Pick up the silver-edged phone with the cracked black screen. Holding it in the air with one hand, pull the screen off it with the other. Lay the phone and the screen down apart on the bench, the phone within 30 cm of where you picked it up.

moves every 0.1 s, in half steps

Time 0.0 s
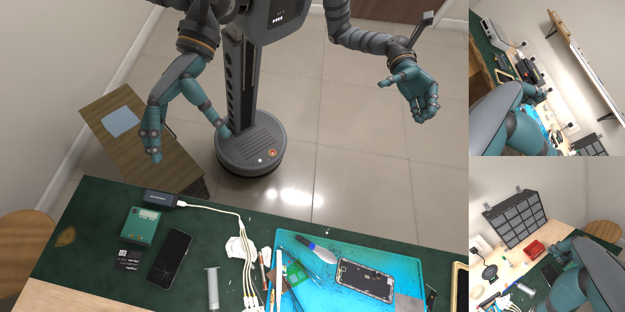C564 R484584292530564430406507467096t515488623i521606624m504606625r487607622l472604602e437552367 L601610336429489431430498572096t515512623i521394624m504394625r487393622l472396602e598647444

R501498504 L501500502
R501502504 L501504502
R499512502e501514498 L501514504e499514498
R499528502e502530499 L501526504e501530498
R501538502e501540498 L501538502e501540498
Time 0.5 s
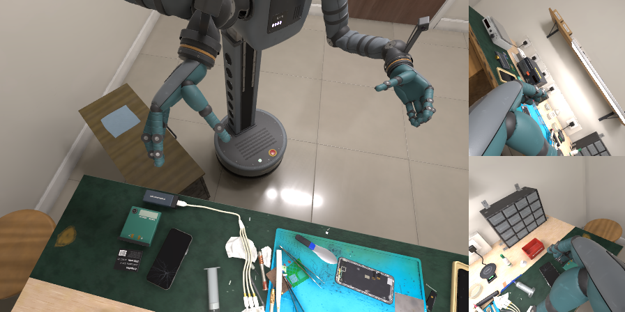C564 R484588292530565430406507467096t515488623i521606624m504606625r487607622l472604602e437556367 L601615336429489430430498572096t515512623i521394624m504394625r487393622l472396602e598650444

R501546504e501542496 L501546502e498542501
R501550504e499544496 L499550502e497542503
R499544504e499542498 L499544504e501540502
R499538502e502540499 L501538504e502540499
R501538502e501540498 L501540502e501540498
